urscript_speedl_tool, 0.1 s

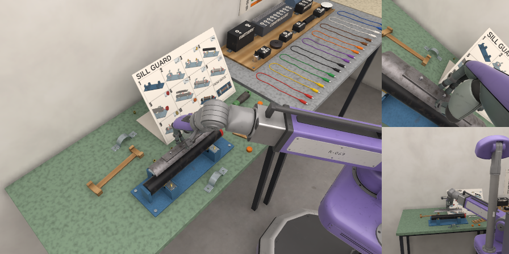R -40 778 613, 0 100 0, -71 0 70, 20, tips 16 30 122, 25 65 123, 6 65 123, -8 29 64, -16 31 56. Base. Camera 929, -2 75 66, 100 2 0

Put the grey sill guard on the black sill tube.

speedl(in_tool([0.007, -0.002, 0.075, 0.00, 0.00, 0.00]), a=5)
rq_move(243)
set_thumb([0.000, 0.000, 0.000])
set_index([0.000, 0.000, 0.000])
set_middle([0.000, 0.000, 0.000])
set_ring([0.000, 0.000, 0.000])
set_little([0.000, 0.000, 0.000])
set_base([0.000, 0.000, 0.00])
